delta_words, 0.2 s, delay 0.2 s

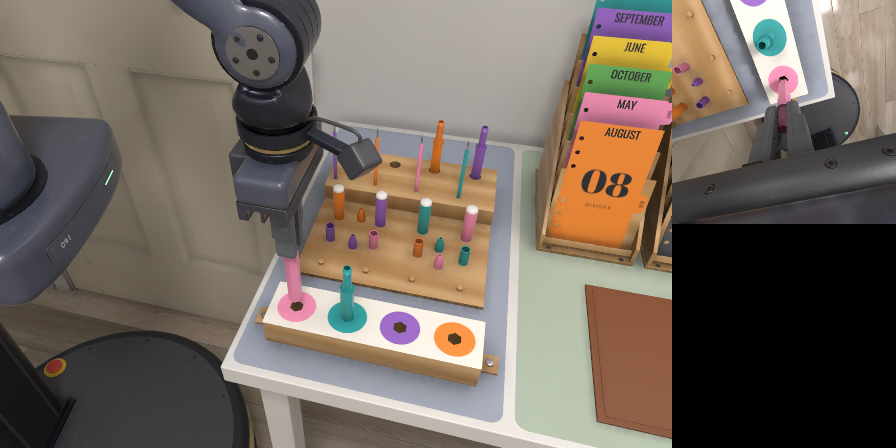R -55 395 396, 0 100 0, -27 0 -96, 9. Base. Camera 537, -1 69 73, 100 2 0

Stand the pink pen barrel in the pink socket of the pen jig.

R right 1 down 3 tipaway 0 close 1 B500500500
